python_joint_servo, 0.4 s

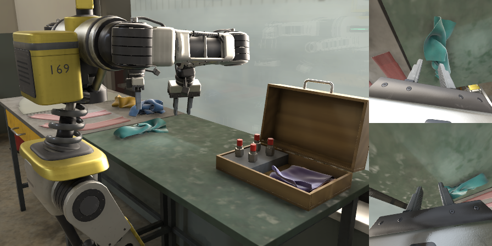R joints 86 5 -100 85 -98 61 17, 437 111 882, 13 30 -95, -92 40 0, 40. L joints 87 73 -102 111 84 -77 11, 387 343 871, 0 0 -100, -46 -89 0, 40. Torso joints 403. Base. Camera -343 -896 1207, 59 76 -28, 78 -62 -1
right.servo_j([1.503, 0.085, -1.745, 1.491, -1.715, 1.068, 0.292])
right.gripper.move(0.040)
left.servo_j([1.524, 1.275, -1.778, 1.935, 1.462, -1.341, 0.195])
left.gripper.move(0.040)
torso.move(0.403)
base.move(0.000, 0.000, 0.000)

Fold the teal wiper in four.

right.servo_j([1.405, -0.183, -1.753, 1.164, -1.793, 0.972, 0.335])
left.servo_j([1.492, 1.317, -1.774, 1.942, 1.444, -1.319, 0.395])
